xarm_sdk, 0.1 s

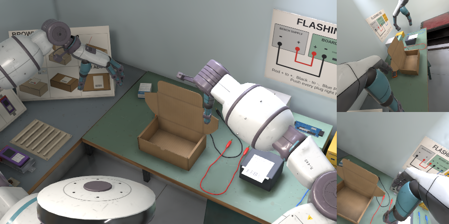R 764 40 282, -2 8 -100, 100 5 -2, 82, tips 22 4 153, 30 109 155, 6 104 154. L 690 474 252, -2 -1 -100, -68 74 0, 119, tips 21 14 152, 30 -130 154, 6 -130 154. Base. Camera -203 -472 1306, 59 43 -69, 56 -83 -4
right.set_servo_cartesian([764.1, 40.2, 281.8, -178.9, -4.8, 92.6])
right.set_gripper_position(589)
right.move_thumb(21.7, 3.9, 153.5)
right.move_index(29.6, 109.1, 154.5)
right.move_middle(5.9, 104.5, 154.5)
left.set_servo_cartesian([690.4, 474.3, 251.9, 179.9, -1.2, -137.4])
left.set_gripper_position(850)
left.move_thumb(21.4, 13.6, 151.9)
left.move_index(29.9, -129.7, 153.6)
left.move_middle(5.8, -130.2, 154.5)
base.move(0.0, 0.0, 0.0)

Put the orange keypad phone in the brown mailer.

right.set_servo_cartesian([792.9, 33.5, 290.8, -179.7, -5.7, 93.2])
right.set_gripper_position(460)
right.move_thumb(21.7, 13.9, 153.5)
right.move_index(29.6, 98.0, 154.5)
right.move_middle(5.9, 93.5, 154.5)
left.set_servo_cartesian([740.4, 455.7, 234.9, 180.6, -1.2, -141.4])
base.move(0.2, -0.2, 0.0)
